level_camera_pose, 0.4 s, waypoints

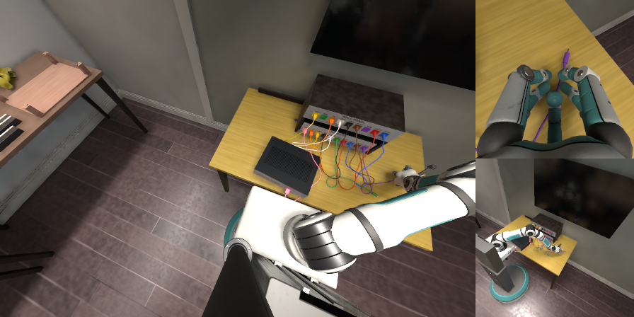R 906 830 280, 57 70 43, -9 58 -81, 24, tips 0 -22 146, 21 -7 147, 10 14 146, 12 -17 93, -15 -5 146. Base. Camera 1638, 0 91 42, 100 0 0
R726708320557570543491558419024t500500500i500500500m500500500r500500500l500500500 B500500500

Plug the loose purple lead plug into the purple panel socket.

R743715325561569539484558420024t500500501i500501501r500500501
